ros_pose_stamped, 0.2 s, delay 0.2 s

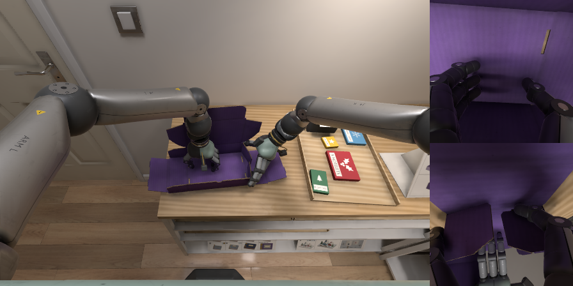R 537 -117 832, -17 58 -80, -98 -19 7, 126, tips 0 -91 135, 23 27 146, 0 85 139, -23 93 134. L 543 47 820, 0 0 -100, -9 100 0, 61, tips 0 40 145, 23 -38 146, 0 -39 146, -23 -39 147. Base. Head 0 53. Camera 125 -1 1507, 61 0 -80, 0 -100 0
right_pose: {position: {x: 0.5368, y: -0.1169, z: 0.8317}, orientation: {x: -0.726, y: 0.610, z: 0.264, w: 0.177}}
right_gripper: {position: 0.1261}
right_thumb: {thumb_x: 0.0000, thumb_y: -0.0911, thumb_z: 0.1348}
right_index: {index_x: 0.0230, index_y: 0.0270, index_z: 0.1465}
right_middle: {middle_x: 0.0000, middle_y: 0.0851, middle_z: 0.1392}
right_ring: {ring_x: -0.0230, ring_y: 0.0930, ring_z: 0.1342}
left_pose: {position: {x: 0.5429, y: 0.0466, z: 0.8203}, orientation: {x: -0.047, y: 0.999, z: -0.002, w: 0.001}}
left_gripper: {position: 0.0608}
left_thumb: {thumb_x: 0.0000, thumb_y: 0.0397, thumb_z: 0.1452}
left_index: {index_x: 0.0230, index_y: -0.0385, index_z: 0.1464}
left_middle: {middle_x: 0.0000, middle_y: -0.0389, middle_z: 0.1464}
left_ring: {ring_x: -0.0230, ring_y: -0.0386, ring_z: 0.1465}
base: {forward: 0.0000, left: 0.0000, turn_left: 0.000}
head: {pan: 0.000, tilt: 0.920}

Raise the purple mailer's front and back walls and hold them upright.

right_pose: {position: {x: 0.5366, y: -0.1168, z: 0.8203}, orientation: {x: -0.730, y: 0.607, z: 0.260, w: 0.175}}
right_thumb: {thumb_x: 0.0000, thumb_y: -0.0869, thumb_z: 0.1375}
right_index: {index_x: 0.0230, index_y: 0.0081, index_z: 0.1419}
right_middle: {middle_x: 0.0000, middle_y: 0.0850, middle_z: 0.1397}
right_ring: {ring_x: -0.0230, ring_y: 0.0893, ring_z: 0.1367}
left_pose: {position: {x: 0.5405, y: 0.0487, z: 0.8109}, orientation: {x: -0.045, y: 0.999, z: 0.003, w: -0.004}}
left_gripper: {position: 0.0458}
left_thumb: {thumb_x: 0.0000, thumb_y: 0.0373, thumb_z: 0.1450}
left_index: {index_x: 0.0230, index_y: -0.0387, index_z: 0.1468}
left_middle: {middle_x: 0.0000, middle_y: -0.0357, middle_z: 0.1468}
left_ring: {ring_x: -0.0230, ring_y: -0.0355, ring_z: 0.1471}
base: {forward: -0.0001, left: 0.0001, turn_left: 0.000}
head: {pan: 0.003, tilt: 0.920}
